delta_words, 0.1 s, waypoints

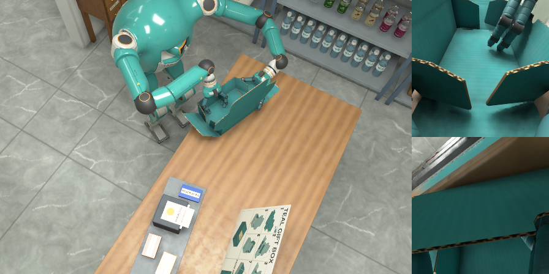R 108 1550 926, 23 93 -28, 85 -5 52, 60, tips 0 -38 146, 12 39 146, -12 38 147. L 245 1542 989, -71 35 -61, -65 1 76, 126, tips 0 92 134, 12 -95 133, -12 -90 136. Base. Camera 1572, 4 89 45, 100 -4 0

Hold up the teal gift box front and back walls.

R left 3 down 11 away 1 tipaway 7 ccw 1 tipleft 6 open 4t500497500i500502502m500499500 L right 4 up 3 tipaway 1t500491505i500505502m500508504 B500500500
